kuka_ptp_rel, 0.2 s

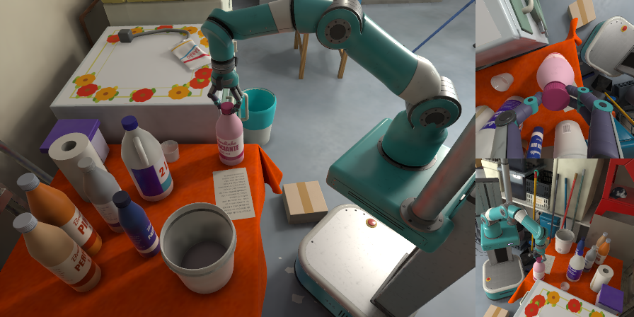R joints -32 48 57 -26 89 156, 482 270 914, 0 1 -100, -86 -50 0, 28, tips 0 -21 121, 10 21 122, -10 21 121. Torso joints 490. Camera -68 696 1462, 52 -42 -74, -68 -74 -5

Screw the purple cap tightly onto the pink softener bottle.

PTP_REL {A1 -0.06, A2 -1.54, A3 -1.17, A4 -1.29, A5 3.23, A6 -1.21}
GRIP(12.7)
SET_thumb({thumb_x 0.0, thumb_y -7.6, thumb_z 5.7})
SET_index({index_x 0.0, index_y 6.4, index_z 3.6})
SET_middle({middle_x 0.0, middle_y 6.1, middle_z 3.7})
